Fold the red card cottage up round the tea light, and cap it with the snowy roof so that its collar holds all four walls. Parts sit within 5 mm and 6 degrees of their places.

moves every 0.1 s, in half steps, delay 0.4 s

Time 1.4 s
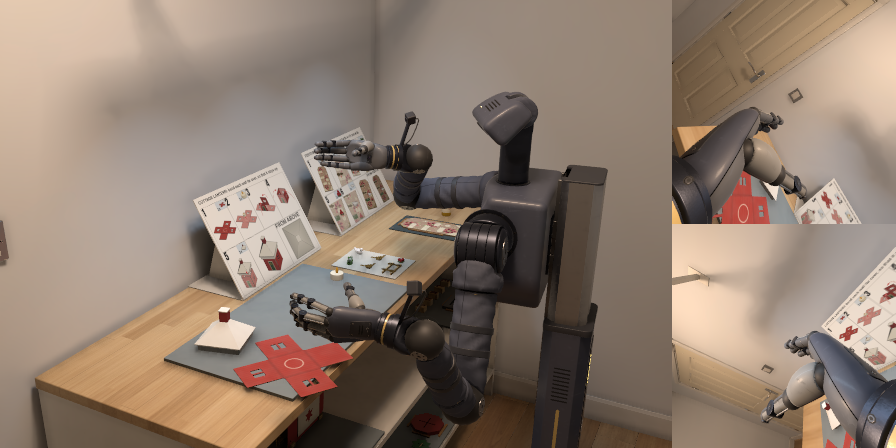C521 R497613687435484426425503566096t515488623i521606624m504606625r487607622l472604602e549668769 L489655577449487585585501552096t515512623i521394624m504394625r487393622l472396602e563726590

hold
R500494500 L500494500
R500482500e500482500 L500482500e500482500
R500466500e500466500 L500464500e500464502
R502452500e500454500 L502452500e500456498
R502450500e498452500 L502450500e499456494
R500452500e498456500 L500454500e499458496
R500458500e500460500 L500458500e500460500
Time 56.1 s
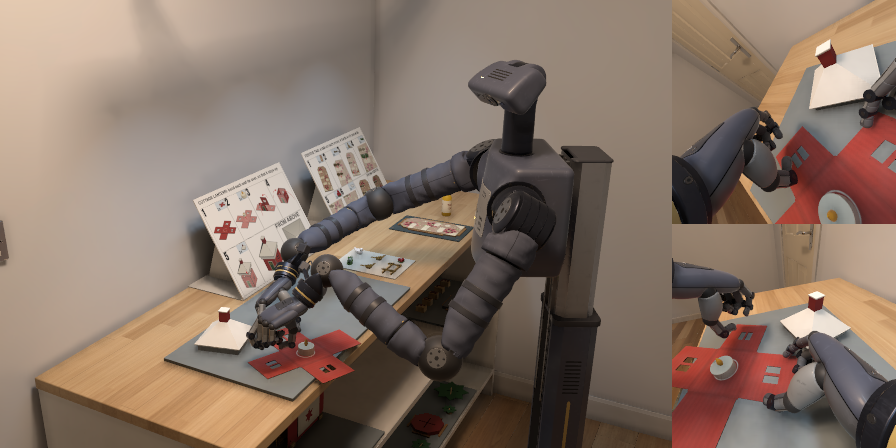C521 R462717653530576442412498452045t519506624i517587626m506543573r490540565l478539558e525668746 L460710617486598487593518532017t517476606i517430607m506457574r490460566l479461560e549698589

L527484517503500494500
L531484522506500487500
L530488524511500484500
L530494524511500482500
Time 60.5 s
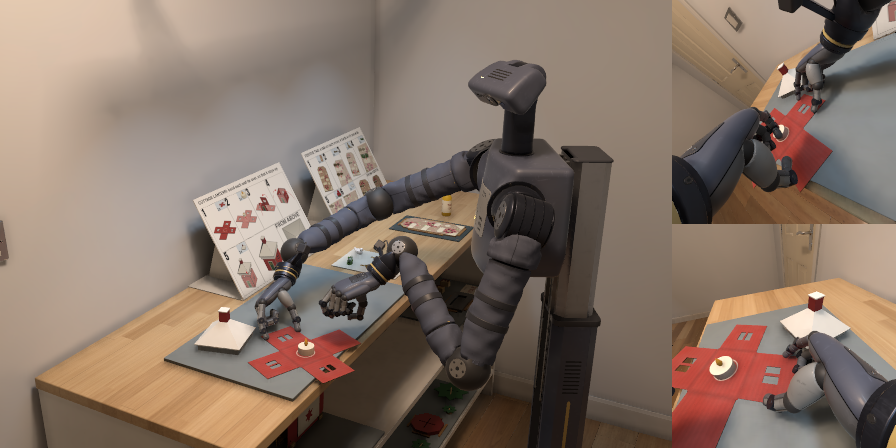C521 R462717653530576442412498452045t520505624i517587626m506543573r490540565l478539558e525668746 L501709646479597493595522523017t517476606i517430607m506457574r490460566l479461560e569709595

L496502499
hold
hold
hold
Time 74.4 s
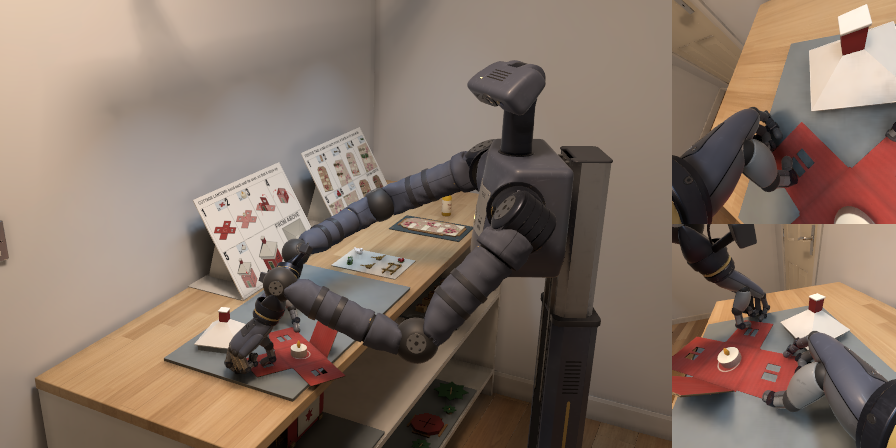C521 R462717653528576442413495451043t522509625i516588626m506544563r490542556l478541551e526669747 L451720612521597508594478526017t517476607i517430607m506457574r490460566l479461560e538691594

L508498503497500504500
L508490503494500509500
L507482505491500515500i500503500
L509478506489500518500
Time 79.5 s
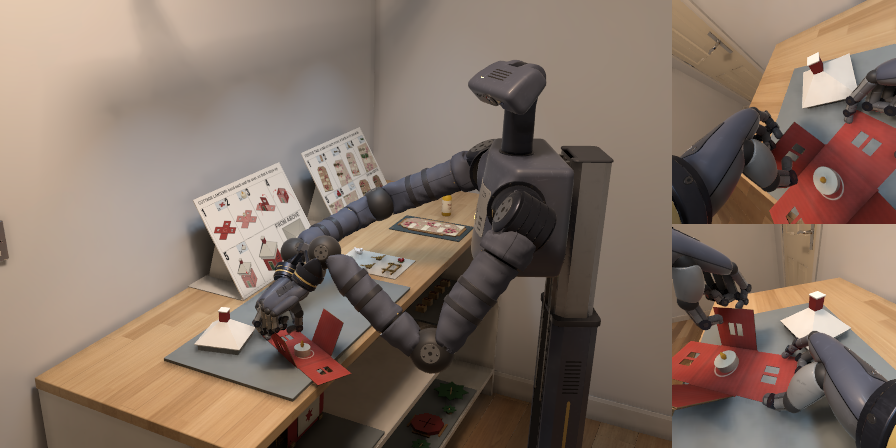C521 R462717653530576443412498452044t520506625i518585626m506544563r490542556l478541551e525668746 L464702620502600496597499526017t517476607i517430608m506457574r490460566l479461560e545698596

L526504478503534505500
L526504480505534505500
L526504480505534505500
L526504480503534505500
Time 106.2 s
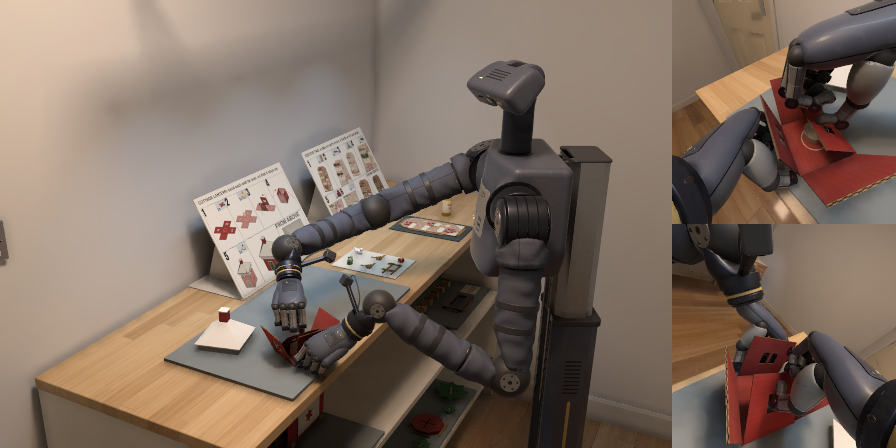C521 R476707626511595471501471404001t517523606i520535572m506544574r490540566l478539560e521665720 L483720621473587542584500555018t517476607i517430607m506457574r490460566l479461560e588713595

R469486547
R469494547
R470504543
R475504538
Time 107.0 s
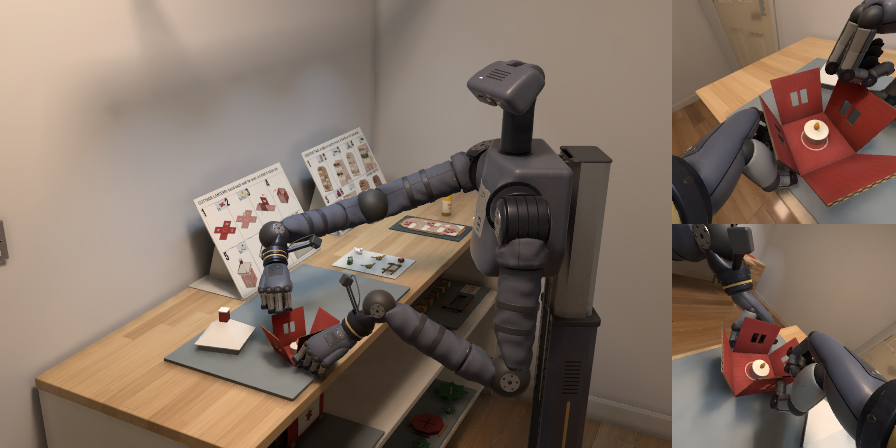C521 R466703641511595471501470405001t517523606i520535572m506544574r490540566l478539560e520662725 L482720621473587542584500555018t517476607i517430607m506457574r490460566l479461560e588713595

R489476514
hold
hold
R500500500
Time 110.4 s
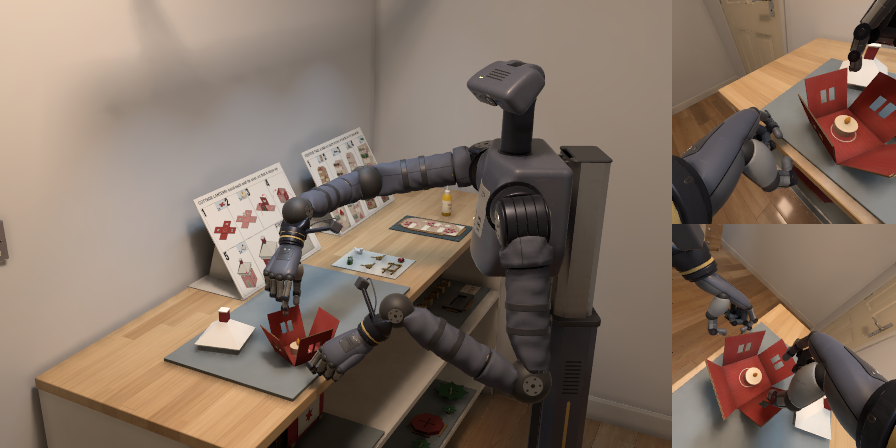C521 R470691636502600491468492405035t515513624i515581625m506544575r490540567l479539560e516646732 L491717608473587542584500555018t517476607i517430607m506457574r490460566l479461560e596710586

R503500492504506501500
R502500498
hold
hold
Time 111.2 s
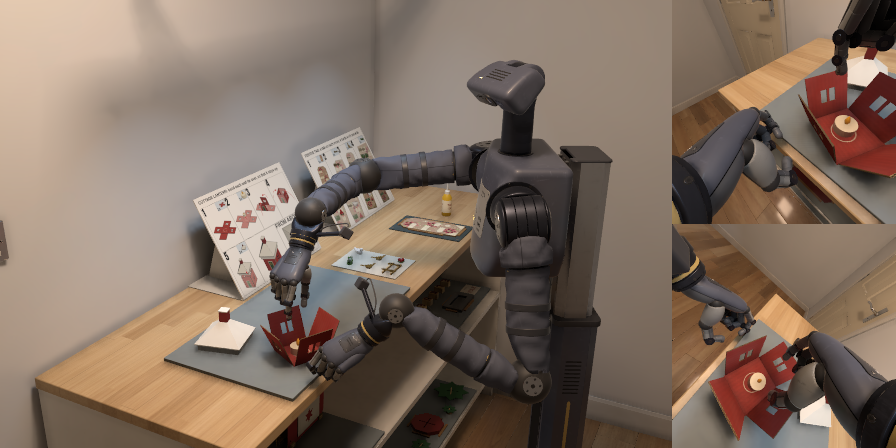C521 R473691632500600500456500410036t515512624i515581625m506544574r490540566l478539559e515641727 L491717608473587542584500555018t517476607i517430607m506457574r490460566l479461560e596710586

R500550502e504520499
R500546500
R500538500
R500532500
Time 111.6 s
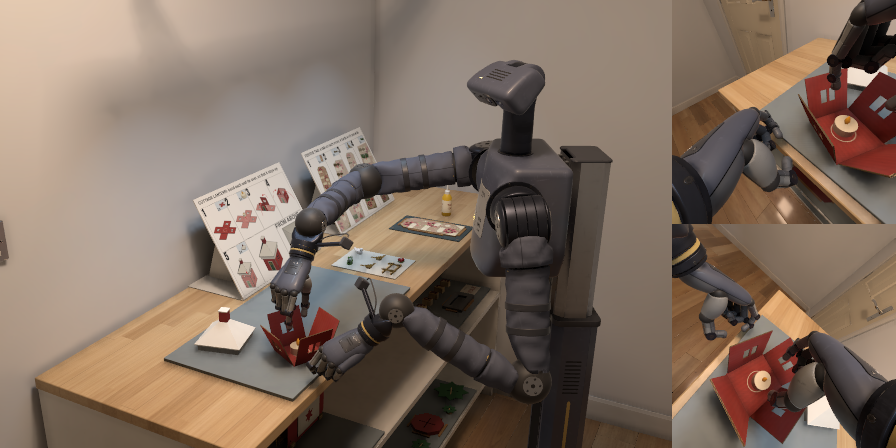C521 R473700632500600500456500410036t515512624i515581625m506544574r490540566l478539559e515647727 L491717608473587542584500555018t517476607i517430607m506457574r490460566l479461560e596710586

R500530500
R500528500
R502518500
hold
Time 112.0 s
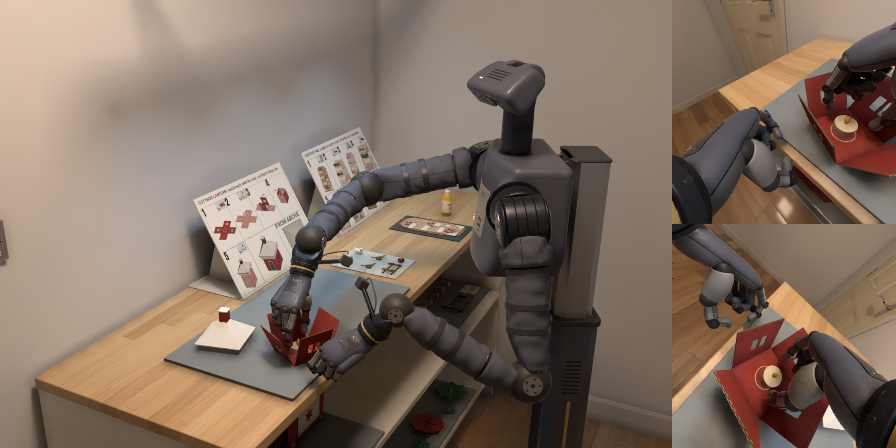C521 R473710632500600500456500410036t515512624i515581625m506544574r490540566l478539559e516651726 L491717608473587542584500555018t517476607i517430607m506457574r490460566l479461560e596710586

hold
hold
hold
hold
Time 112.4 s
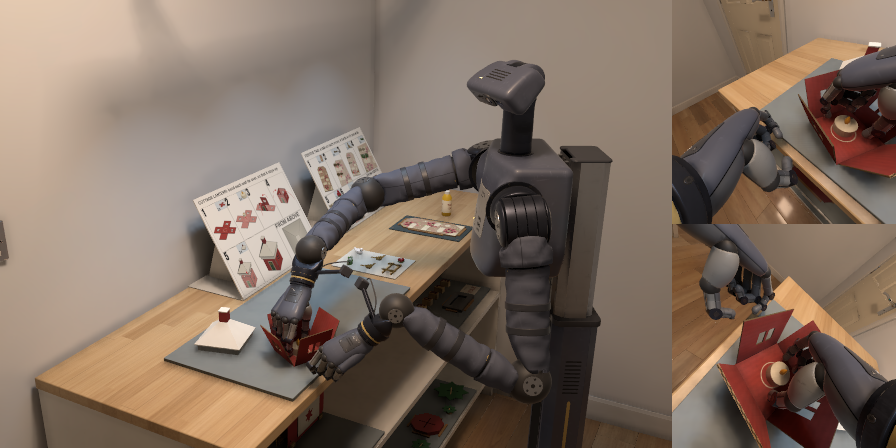C521 R473715632500600500456500410036t515512624i515581625m506544574r490540566l478539559e517654725 L491717608473587542584500555018t517476607i517430607m506457574r490460566l479461560e596710586

R500498500
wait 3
R500500502t500508500i500492500
Rt500512500i500488500
Rt500512500i500488500
R500500500t500501500i500499500
Rt500504499i500495499m500500499r500500499
Rt500510498i501490498m500500497r500500497l501500497
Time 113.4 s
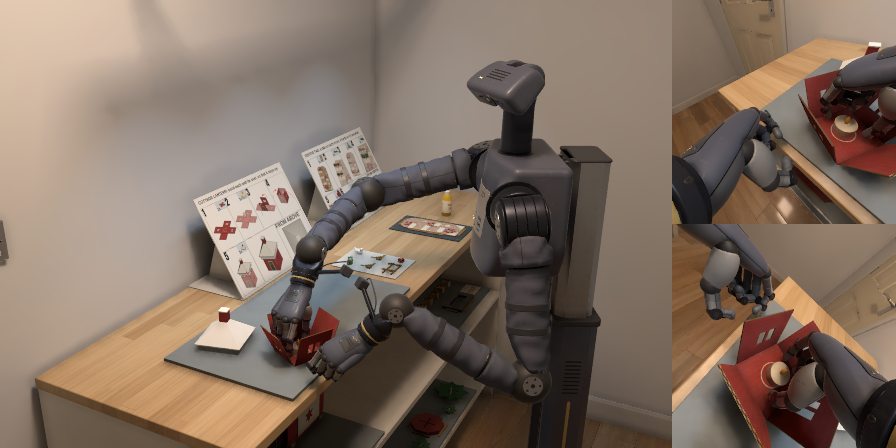C521 R473715632500600500456500410031t515515624i515578625m506544574r490540566l478539559e517654725 L491717608473587542584500555018t517476607i517430607m506457574r490460566l479461560e596710586

Rt501514497i502485497
R504496499m500500497r500500497
R510492500t501514497m500500497r500500497l501501498
R508498501i501487497m500500497l501501498
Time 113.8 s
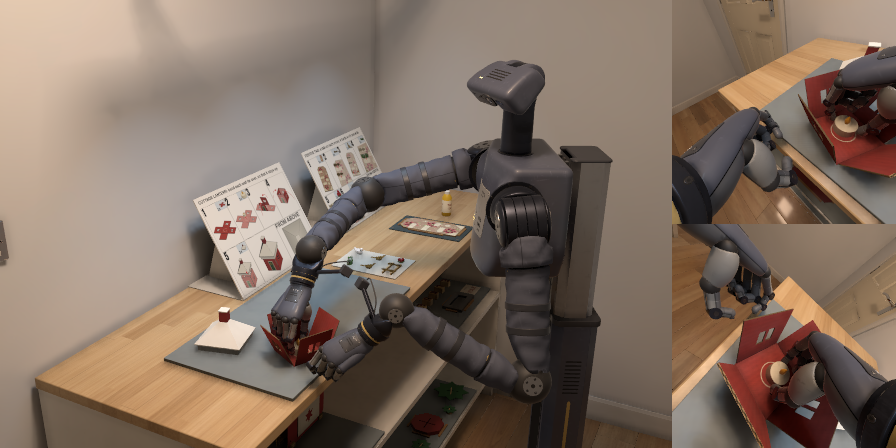C521 R473715632500600500456500410021t515522624i515571625m506544573r490540565l478539559e517654725 L491717608473587542584500555018t517476607i517430607m506457574r490460566l479461560e596710586

R504506501m500500497r500500497l500501498
Rm500500497r500500497l500500498
R500502500
Rm500500497r500501497l500501498
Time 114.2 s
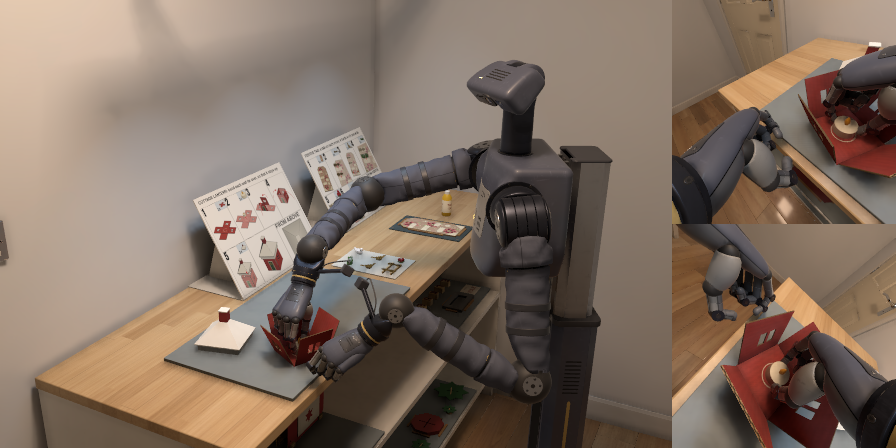C521 R474714632500600500456500410019t515523624i516570625m506544569r490540561l479540556e517653726 L491717608473587542584500555018t517476607i517430607m506457574r490460566l479461560e596710586

hold
hold
Rt502514497m500501498r500501499l500501499
R500502500
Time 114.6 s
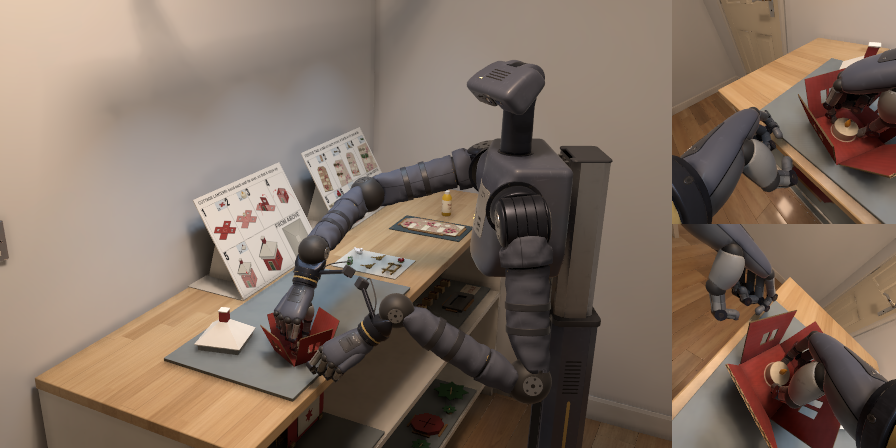C521 R475715632500600500456500410019t515523624i515569625m506544566r490540559l479540553e517654726 L491717608473587542584500555018t517476607i517430607m506457574r490460566l479461560e596710586

hold
Rr499502499
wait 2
R500504500t501507499i501493499r500499500
Rt500501500i500499500
Rt500498500i500502500
R500502500t500497500i500503500
Rt500496500i500504500
R500496498t500493500i500508500m500499503r500500502l500499501
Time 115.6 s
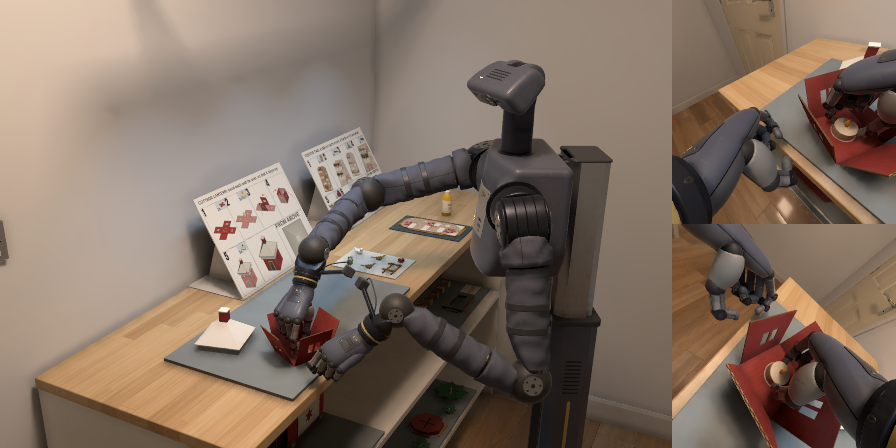C521 R475715632500600500456500410020t515522624i515570625m506545563r490542556l478542551e517654726 L491717608473587542584500555018t517476607i517430607m506457574r490460566l479461560e596710586

R500492500m500499507r500499506l501498505
R500486500m500499509r500500505l500499503
R500468500t500498500i500502500r500499503l501498504
R500452500m500500505r500500502l501498503
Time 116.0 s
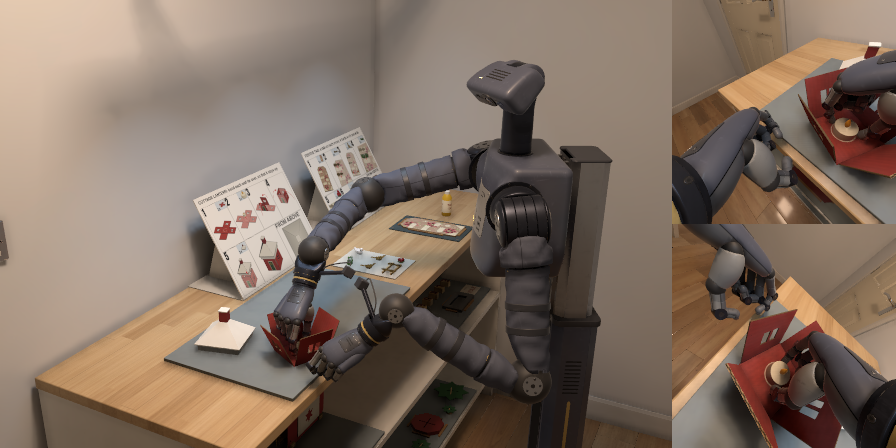C521 R475715632500600500456500410027t515518624i515575625m506545563r490542556l478542551e517654726 L491717608473587542584500555018t517476607i517430607m506457574r490460566l479461560e596710586

R500446502r500500503e493466507
R500444500l500500502e493464505 L500500502
R500444500500500498500r500500502e494468501 L489506516
R500446500r500500502l500500501 L478510531
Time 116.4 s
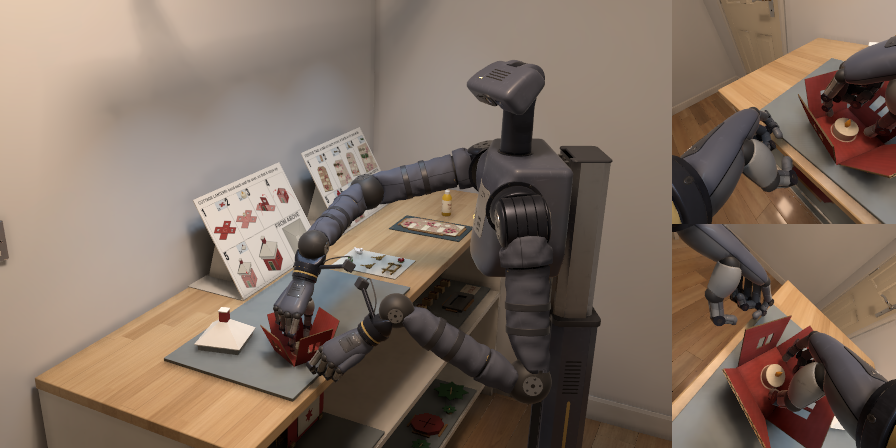C521 R475708632500600500456500410033t515514624i515580625m506543572r490541562l479539556e516651727 L491717608473587542584500555018t517476607i517430607m506457574r490460566l479461560e596710586

R494452509496492499500l500500501 L475510536
R487462518490486498500r500499501 L475510538
R477478528486480498500r500499501 L475510538
R474494534482474497500 L477510535
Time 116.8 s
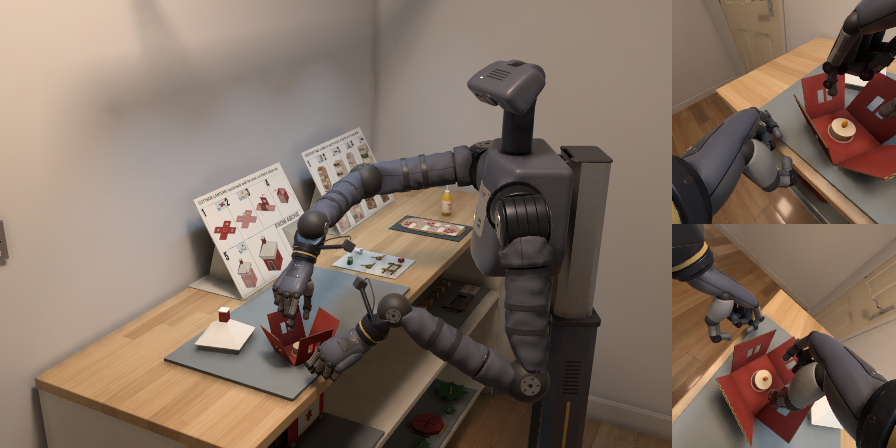C521 R475697632500600500456500410033t515514624i515580625m506544574r490541564l478539558e515645727 L489718611473587542584500554018t517476607i517430607m506457574r490460566l479461560e595711587

R472504533482472497500 L486506522
R472506533482472497500
R472506533480472498500
R472506532480472498500
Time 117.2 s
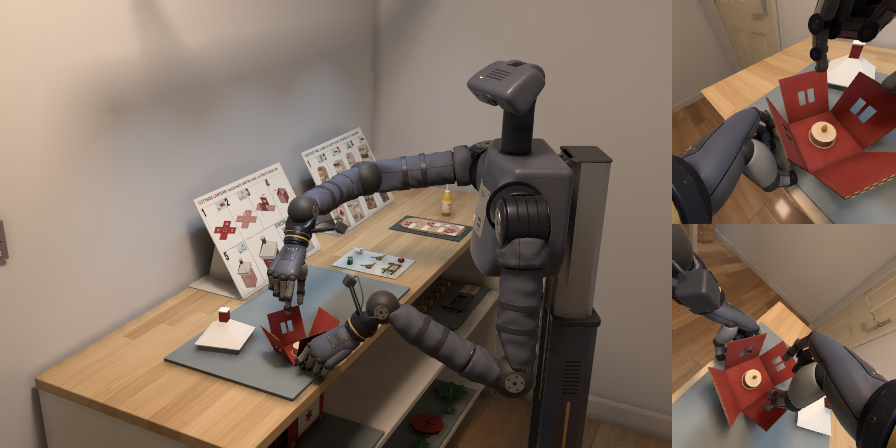C521 R470690637503599490470491405033t515513624i515580625m506544574r490540566l478539559e516647733 L483720620473587542584500554018t517476607i517430607m506457574r490460566l479461560e588713595

R474504532484474497500
R477504526486476498500
R487504516490486500500
R497502504
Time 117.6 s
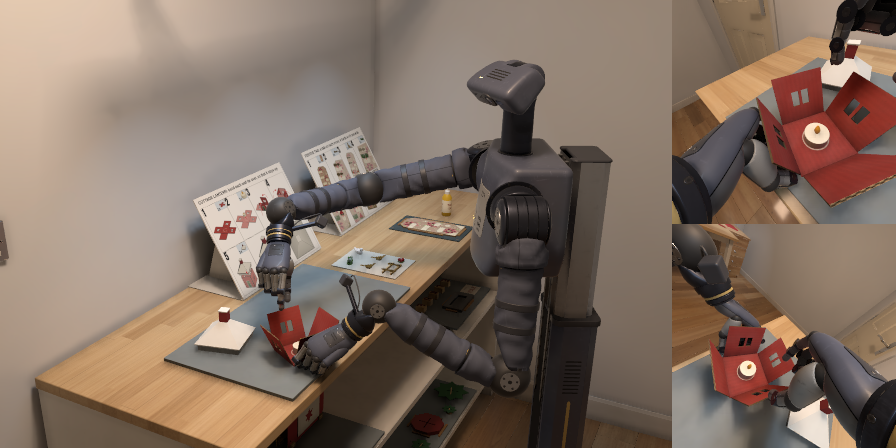C521 R464692644508597477491477403033t515513624i515580625m506544574r490540566l478539559e517654732 L483720621473587542584500555018t517476607i517430607m506457574r490460566l479461560e588713596

hold
hold
Rt505490500i506509500m499495502
Rt505481501i505508501m499499506
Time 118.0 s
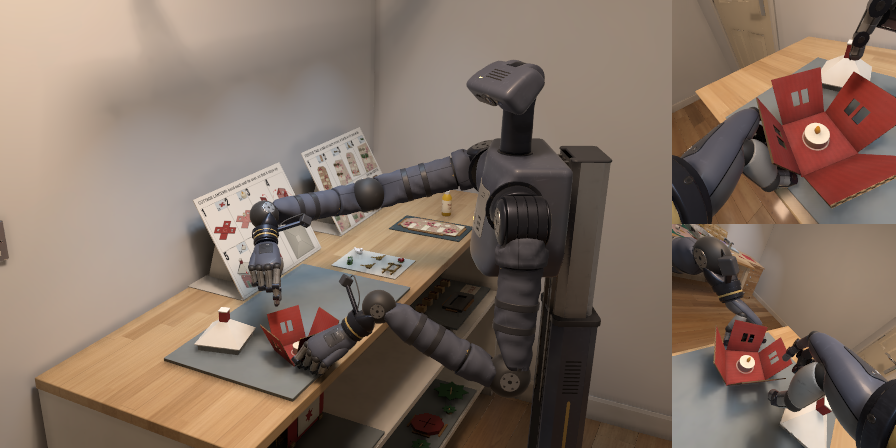C521 R461692647512595470501470405033t515513624i515580625m506544574r490540566l478539559e517655728 L482720621473587542584500555018t517476607i517430607m506457574r490460566l479461560e588713596

Rt505475498i505519498m500500507
Rt503473494i503519497m500501508
Rt502473489i503519496m500499506
Ri502518494m500498505
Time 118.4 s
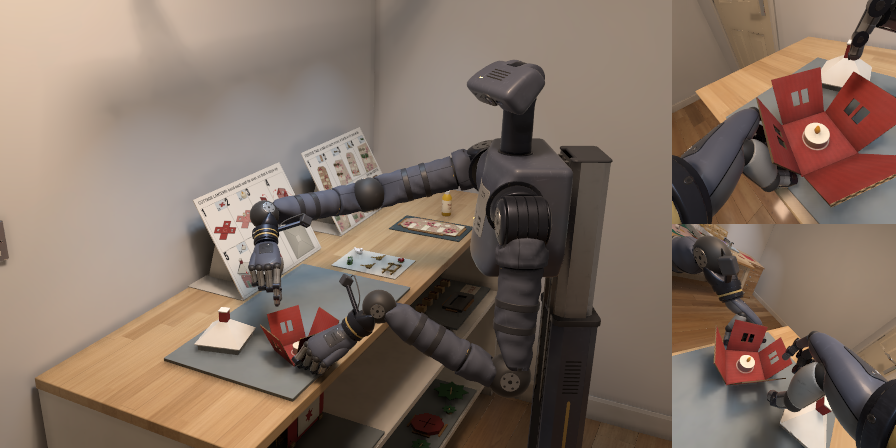C521 R461692647512595471501470404039t517509625i518584625m506541575r490540566l478539559e517655728 L482720621473587542584500555018t517476607i517430607m506457574r490460566l479461560e588713596

Ri501518492m500499505
Ri501518491m500499505
Ri501513493m500499506
Ri501508495m500499505
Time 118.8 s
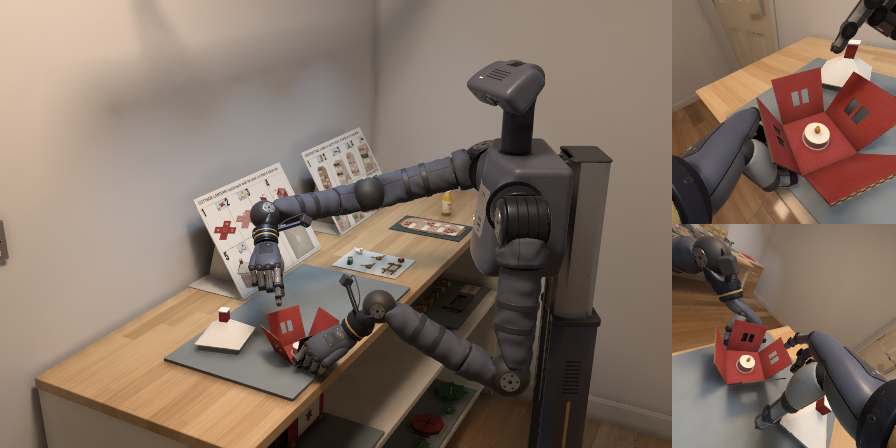C521 R461692647512595471501470404084t521475618i523607622m506541584r490540566l478539559e517655728 L483720621473587542584500555018t517476607i517430607m506457574r490460566l479461560e588713596

Ri501505497m500500506
Rm500500506
R500500500500502498500i500501499m500500506 Lt500496500i500504501
R499500504500510490500m500500506 Lt501488500i502511501
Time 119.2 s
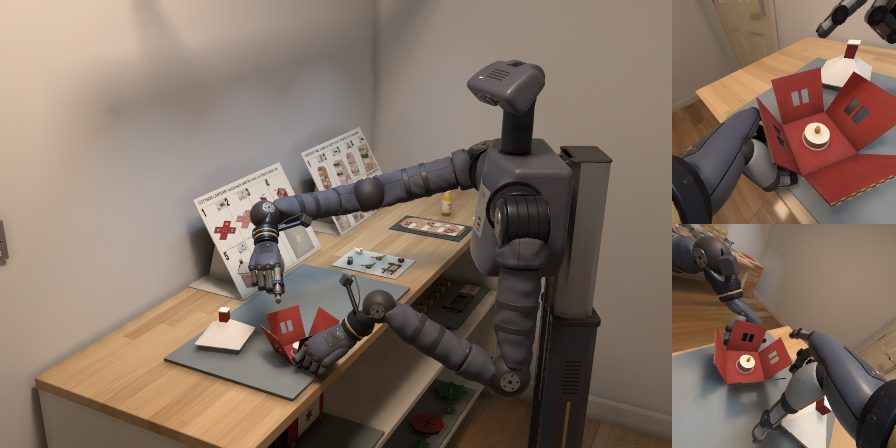C521 R461692647512595471501470404096t522469614i524627613m506539591r490540566l478539559e517655728 L483720621473587542584500555018t517476607i517430607m506457574r490460566l479461560e588713596

R497500508497518481500m500501506 L502498498500500502500i502512501
R496500509496522477500m500501506 L503498496502500502500i501506500
R498500510496524475500m499501506 L503498496t500498500i500501499
R499498508496526475500m499501506e502502525 L503498496502500500500t500502497i501506496m500500499r500500499l500500499
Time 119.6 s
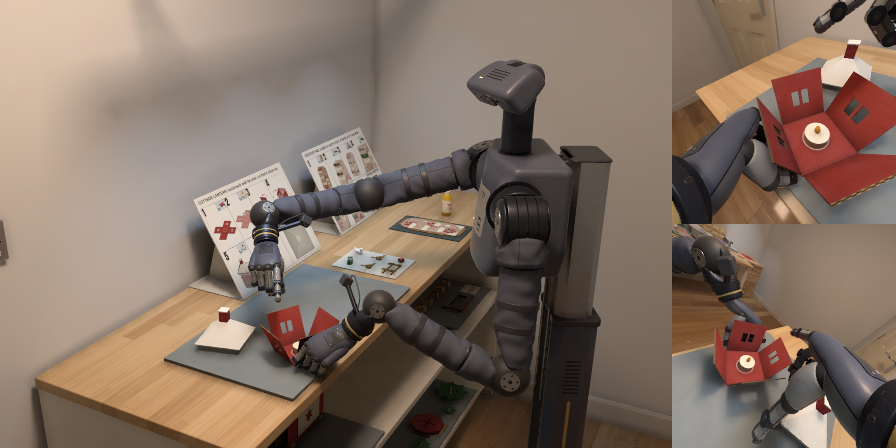C521 R461692647513595471499471404096t522469614i524630610m506539599r490540566l478539559e517655728 L483720621473587542584500555015t517474607i517431608m506457574r490460566l479461560e588713596

R497498508498526475500m500502506e502500523 L503498496t500505500i500503500m500500501r501500500l500501500
R496500509498524475500m500502506 L503498496502500502500t500499500m500500501r500500501l501500500
R499500508496524475500m500503506 Lm500500501r500500501l500500501
R498500510496526475500 L503498496502498500500t500496500
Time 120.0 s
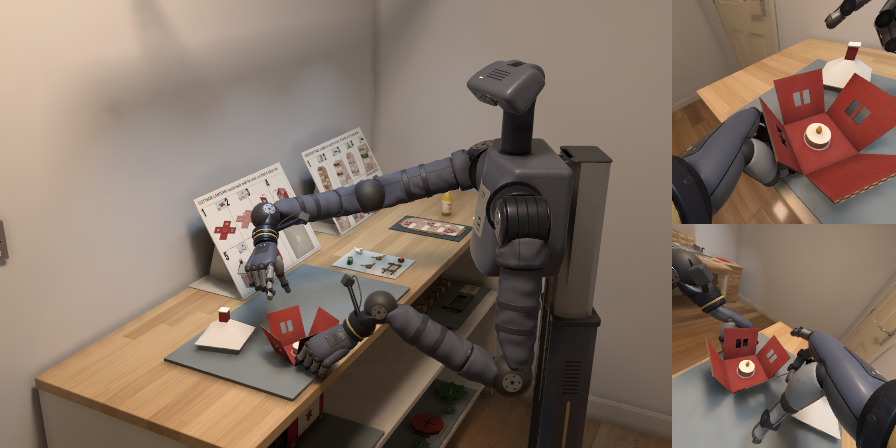C521 R461692649525590464474471408096t522469614i524630610m505541608r490540566l478539559e518657732 L483720620472586543584500554001t518465606i519441607m506457574r490460566l479461559e589713595

R498502510496526475500 L503498496502498500500t500494496i501507496m500500498r500500498l500500499
R498502510496526475500 L502498498504500503500t500499500i500500499m500500499r500500499l501500500
R501502508496524475500
R501508508496524475500 L502496498502500502500i499496502m500500501r500500501
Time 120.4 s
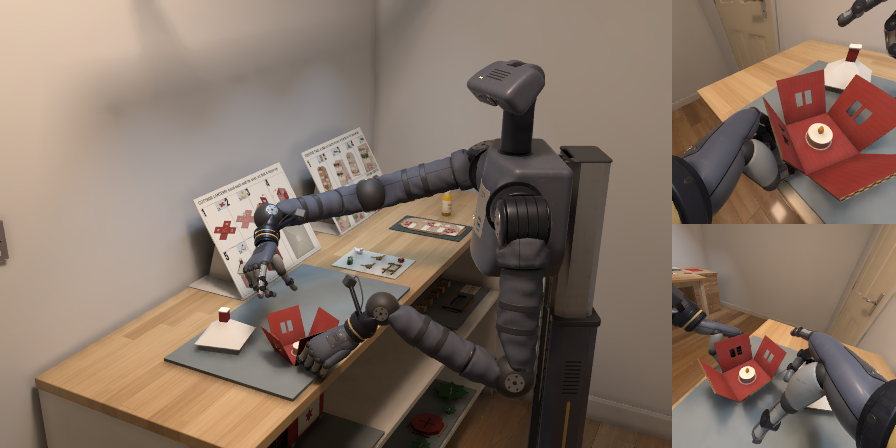C521 R461692651534583457451476416096t522469614i524630610m505544615r490540566l478539559e519658737 L483720619471585544584500555000t518464606i519443608m506457575r490460567l479461560e590713595

R501516504496526475500 L502496498504500503500
R504530503498524475500 L500496500
R506542499498522477500e510516512 L500496500504498503500
R509550496496518479500e513524506 L500496500504498503500
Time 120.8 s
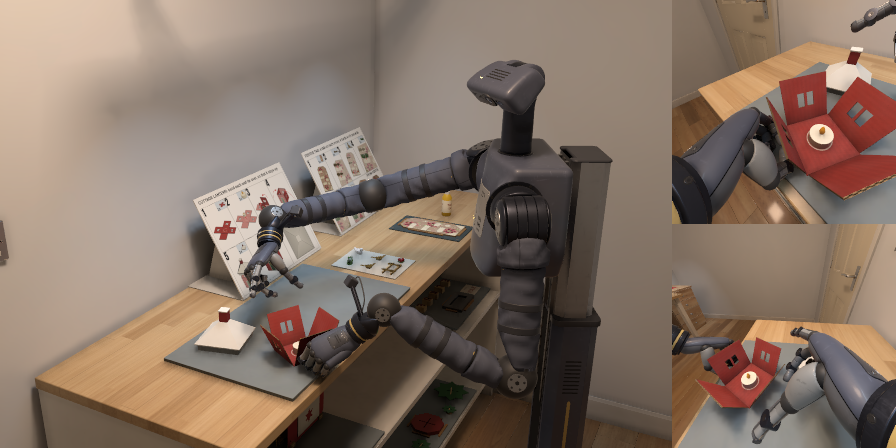C521 R461692652540576448435484426096t522469614i524630610m505544616r490540566l478539559e521660741 L484719619470584545584500555000t518463606i519444607m506457574r490460566l479461560e591713594

R510550492491514482500e513532496 L500498502504500503500
R510542490487508483500 L500498502504500503500
R508532491484504485500 L500498500
R510526488480500486500 L500496502504500501500
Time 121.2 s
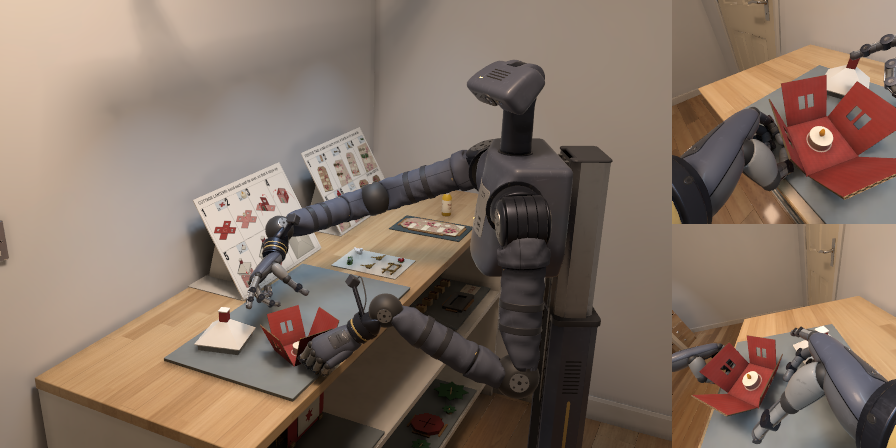C521 R462699652543567439420496439096t522469614i524630610m505544616r490540566l478539559e523663744 L484718619468582547583501556000t518463606i518443608m506457574r490460566l479461560e592713595

R513522482480500488500 L500496502504500503500
R514518478482500489500 L500496502504500503500
R514512478486500489500 L500496502
R514504476 L495498505
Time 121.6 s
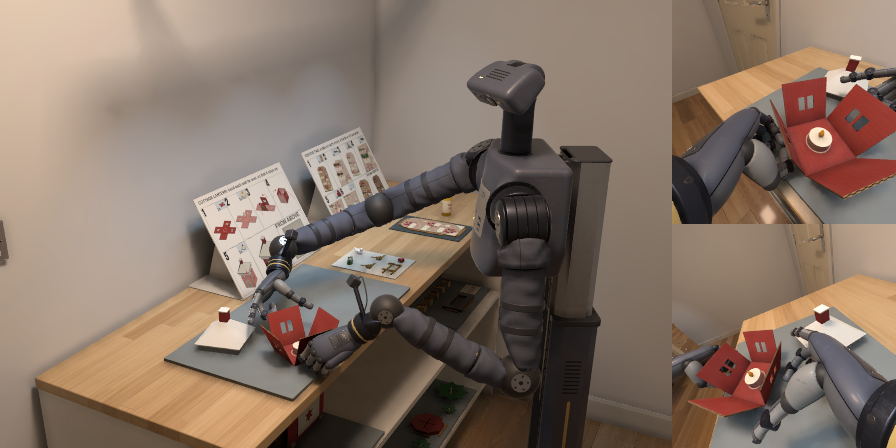C521 R464708649548552429417500444096t522469614i524630610m505544616r490540566l478539559e526673740 L484718619467580549583500556000t518463606i518443608m506457574r490460566l479461560e593713595

R512500478 L492500511e494500501
R512500480 L494500513e493500495
R509502481m499501501 L494500509e494498491
R507500485 L495500505e495500493
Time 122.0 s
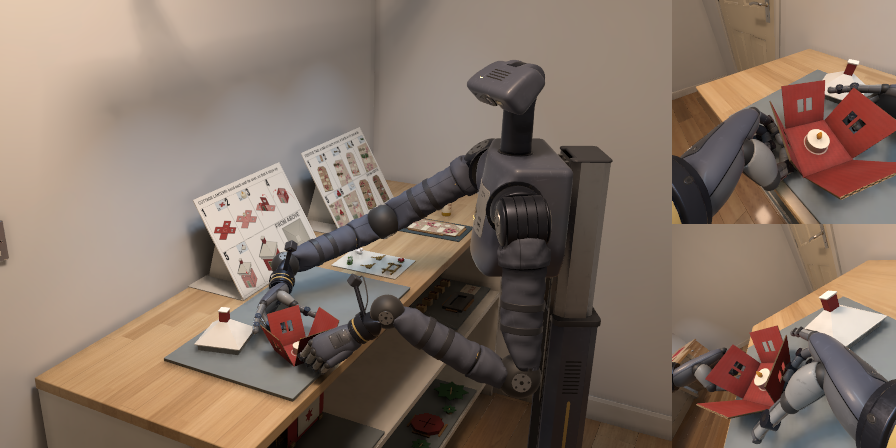C521 R468710644551541424417500444096t522469614i524630610m505544616r490540566l478539559e529678736 L483717620466579551583500556000t518463606i518443608m506457574r490460566l479461560e593713595

R506500491 L497500506e498500500
R503500496m500502501 Le500502502
hold
hold
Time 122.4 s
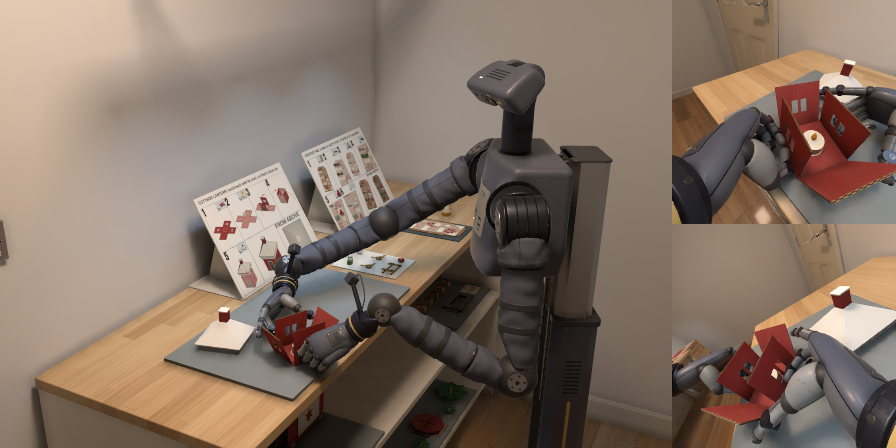C521 R469710640551541425417500444096t522469614i524630610m505544616r490540566l478539559e529678735 L482717622466579551583500556000t518463606i518443608m506457574r490460566l479461560e591713594

Rm501501501
Rt496503502i499493506m501500501
Rt495513507i498493505m501499500
Rt496523510i498483510m500500501
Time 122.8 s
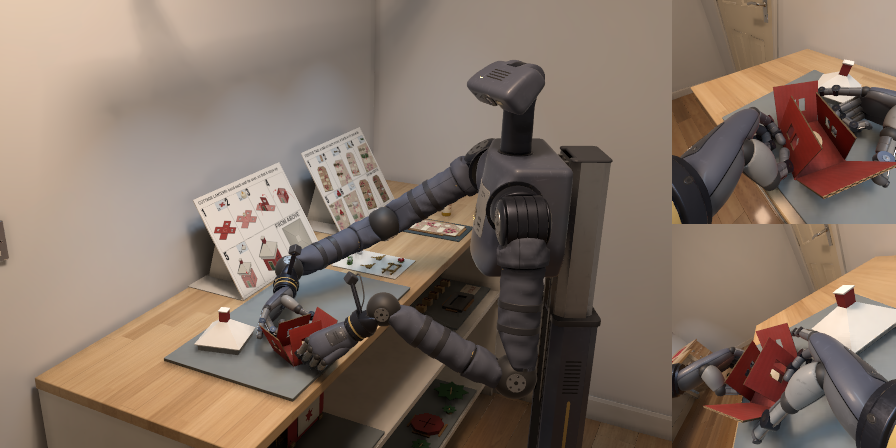C521 R470710640551541425417500444096t522469614i524630610m505545616r490540566l478539559e529678735 L482717622466579551583500556000t518463606i518443608m506457574r490460566l479461560e591713594

Rt498524508i499482509m499499499
Rt497524505i499482508m499499498
Rt495517501i499481506m500498497
Rt496516498i499481505m500499498
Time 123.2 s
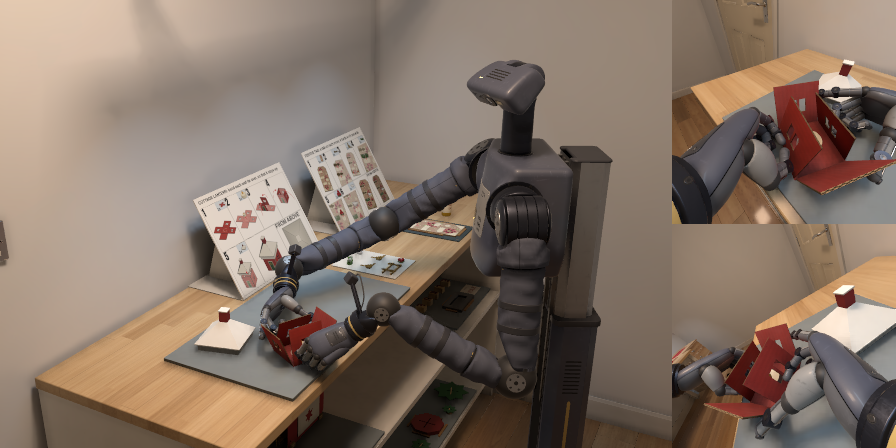C521 R470710640551541425417500444089t517480620i523622616m506545617r490540566l478539559e529678735 L482717622466579551583500556000t518463606i518443608m506457574r490460566l479461560e591713594

Rt498516496i499481503m500500501
Rt501513498i499481503
Rt502508498m500501502
Rt504505499m500502503
